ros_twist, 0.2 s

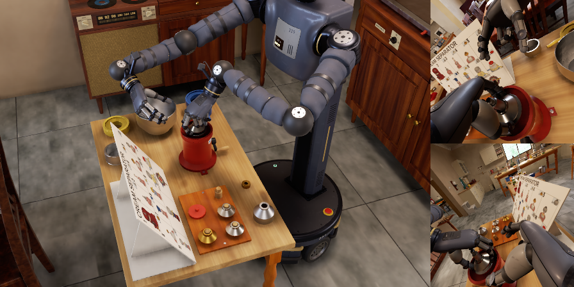R 610 -46 222, -66 56 -50, 65 76 0, 89, tips 15 -5 124, 23 99 125, 6 99 125, -10 40 66, -21 39 59. L 530 24 157, -2 0 -100, -100 -1 2, 50, tips 15 -13 124, 24 -79 125, 6 -77 125, -10 -42 56, -22 -42 51. Base. Camera 1229 1145 1228, -43 -62 -66, -82 57 0

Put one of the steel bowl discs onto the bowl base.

right_twist: {linear: {x: 0.000, y: 0.000, z: 0.000}, angular: {x: 0.00, y: 0.00, z: 0.00}}
right_gripper: {position: 0.088}
right_thumb: {thumb_x: 0.000, thumb_y: 0.000, thumb_z: 0.000}
right_index: {index_x: 0.000, index_y: 0.000, index_z: 0.000}
right_middle: {middle_x: 0.000, middle_y: 0.000, middle_z: 0.000}
right_ring: {ring_x: 0.000, ring_y: 0.000, ring_z: 0.000}
right_little: {little_x: 0.000, little_y: 0.000, little_z: 0.000}
left_twist: {linear: {x: 0.000, y: 0.000, z: 0.000}, angular: {x: 0.00, y: 0.00, z: 0.00}}
left_gripper: {position: 0.036}
left_thumb: {thumb_x: 0.003, thumb_y: 0.034, thumb_z: 0.004}
left_index: {index_x: 0.005, index_y: -0.021, index_z: 0.002}
left_middle: {middle_x: 0.000, middle_y: -0.020, middle_z: 0.007}
left_ring: {ring_x: 0.000, ring_y: 0.000, ring_z: 0.000}
left_little: {little_x: 0.000, little_y: 0.000, little_z: 0.000}
cmd_vel: {linear: {x: 0.000, y: 0.000}, angular: {z: 0.00}}
